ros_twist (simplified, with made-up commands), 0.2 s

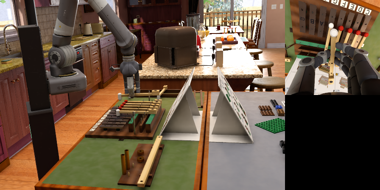R 365 -226 174, 5 5 -100, 40 92 7, 10, tips 0 -17 176, 30 16 178, 0 16 178, -30 16 178. Base. Camera -164 -1785 627, 34 90 -27, 93 -37 -6

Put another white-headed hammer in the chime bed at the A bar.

twist: {linear: {x: -0.123, y: -0.120, z: -0.090}, angular: {x: 0.01, y: -0.02, z: -0.49}}
gripper: {position: 0.000}
thumb: {thumb_x: 0.000, thumb_y: 0.000, thumb_z: 0.000}
index: {index_x: 0.000, index_y: 0.000, index_z: 0.000}
middle: {middle_x: 0.000, middle_y: 0.000, middle_z: 0.000}
ring: {ring_x: 0.000, ring_y: 0.000, ring_z: 0.000}
cmd_vel: {linear: {x: 0.000, y: 0.000}, angular: {z: 0.00}}
